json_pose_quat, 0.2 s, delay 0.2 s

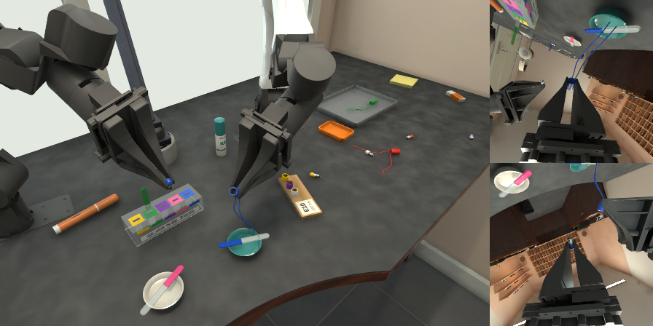R 290 -63 166, 85 33 -41, -27 94 20, 9. L 317 40 116, 24 -89 -39, 92 34 -20, 13. Camera 623 -146 447, -66 43 -61, 54 84 0
{"right": {"position": [0.290, -0.063, 0.166], "rotation": [0.519, -0.064, 0.837, 0.159], "gripper": 0.009}, "left": {"position": [0.317, 0.040, 0.116], "rotation": [0.399, 0.430, 0.715, -0.380], "gripper": 0.013}}

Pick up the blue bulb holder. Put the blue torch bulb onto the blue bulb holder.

{"right": {"position": [0.280, -0.061, 0.162], "rotation": [0.560, 0.083, 0.778, 0.272], "gripper": 0.004}, "left": {"position": [0.280, -0.025, 0.119], "rotation": [0.391, 0.468, 0.622, -0.491], "gripper": 0.003}}
